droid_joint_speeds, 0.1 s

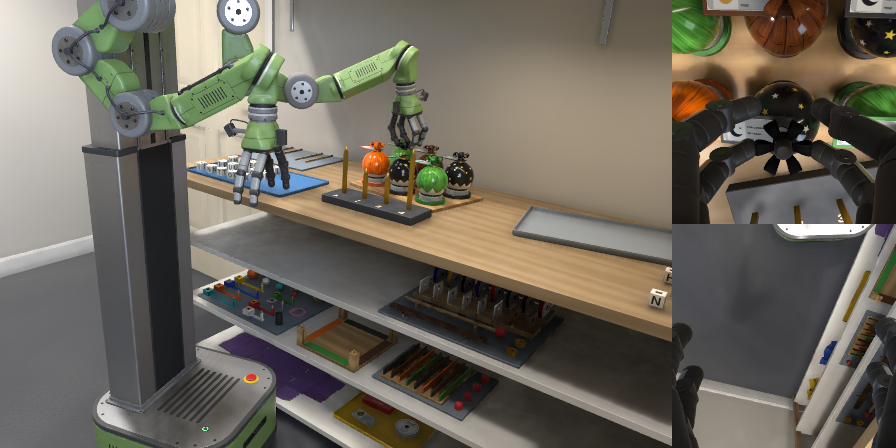R joints -6 -54 86 86 108 162 24, 350 -169 151, 0 0 -100, 0 100 0, 126, tips 18 -74 147, 18 74 147, -18 74 147, -18 -74 147. L joints 29 0 68 48 124 133 -111, 508 464 167, 9 17 -98, 86 -51 -1, 34, tips 18 26 146, 18 -24 146, -18 -28 146, -18 28 146. Torso joints 750. Base. Camera 897 -1182 478, -33 89 -33, 93 36 4

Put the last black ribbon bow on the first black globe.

[0.00, 0.01, 0.00, -0.01, 0.00, 0.00, 0.00, 0.00, 0.000, 0.000, 0.000, 0.000, 0.000, 0.000, 0.000, 0.000, 0.000, 0.000, 0.000, 0.000, 0.00, 0.03, -0.10, 0.02, 0.06, -0.09, 0.07, 0.73, 0.000, 0.000, 0.000, 0.000, 0.000, 0.000, 0.000, 0.000, 0.000, 0.000, 0.000, 0.000, 0.000, 0.000, 0.000, 0.00]
